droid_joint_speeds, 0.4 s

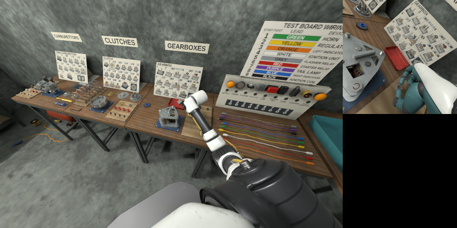R joints 17 29 96 16 -77 20, 517 -423 114, 0 0 -100, 95 -32 0, 5, tips 18 32 106, 19 60 109, 7 45 62, -10 42 56, -22 42 51. Torso joints 434. Base. Head -29 46. Camera 62 -44 688, 61 -33 -72, -48 -88 0

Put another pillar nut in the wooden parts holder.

[0.02, -0.09, -0.65, -0.03, 0.61, -0.16, 1.00, 0.000, 0.000, 0.000, 0.000, 0.000, 0.000, 0.000, 0.000, 0.000, 0.000, 0.000, 0.000, 0.000, 0.000, 0.000, 0.000, 0.000, 0.000, 0.000, 0.00, 0.00]
